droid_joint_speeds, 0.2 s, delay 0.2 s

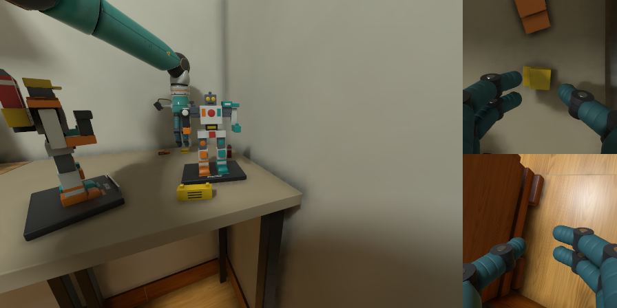R joints 41 -11 146 43 86 23 88, -127 -243 275, -62 -1 -78, 52 74 -42, 25, tips 0 -22 145, 12 21 147, -12 21 147. L joints 120 62 -106 59 -66 75 42, 650 335 823, 0 0 -100, 91 41 0, 35, tips 0 26 146, 12 -25 146, -12 -25 147. Torso joints 370. Base. Head 16 17. Camera 183 26 938, 92 27 -29, 28 -96 0

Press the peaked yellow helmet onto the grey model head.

[0.00, 0.00, 0.00, 0.00, 0.00, 0.00, 0.00, 0.80, 0.000, 0.000, 0.000, 0.000, 0.000, 0.000, 0.000, 0.000, 0.000, -0.04, -0.01, 0.00, 0.00, -0.01, -0.04, 0.00, 0.72, 0.000, 0.000, 0.000, 0.000, 0.000, 0.000, 0.000, 0.000, 0.000, 0.000, 0.000, 0.000, 0.00, 0.00, 0.00]
